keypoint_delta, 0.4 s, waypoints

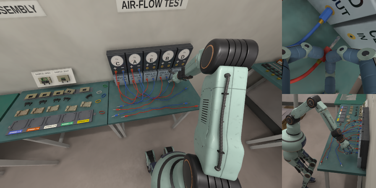R 303 629 624, -1 82 57, 90 -24 36, 5, tips 0 -18 133, 5 1 130, -7 7 133. Base. Head -10 54. Camera 693, 0 81 59, 100 0 0

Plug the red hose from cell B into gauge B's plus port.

R503509503534502499525502491t500506497i497499498m505494495 B500500500 E499499
